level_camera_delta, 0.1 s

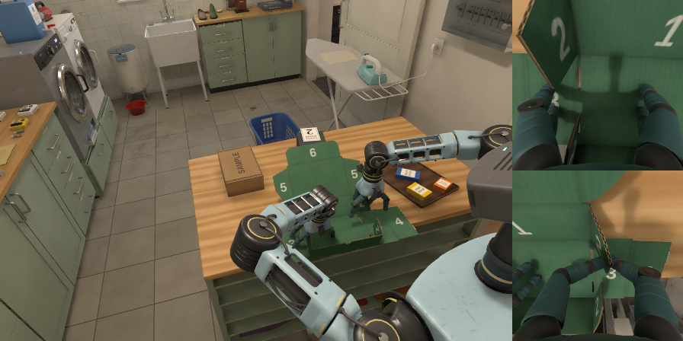R 313 802 782, 0 100 1, 98 0 19, 0, tips 18 4 124, 19 17 129, -19 62 131, -19 -60 131. L 122 847 712, -6 96 26, 97 0 23, 112, tips 18 66 131, 19 -66 131, -19 -67 131, -19 67 131. Base. Camera 1756, -5 62 79, 100 8 0

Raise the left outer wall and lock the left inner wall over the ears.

R500499500500500500500t500515488i500481492m500500500r500500500 L498509500500500502500t500500500i500500500m500514504r500480505 B500500500
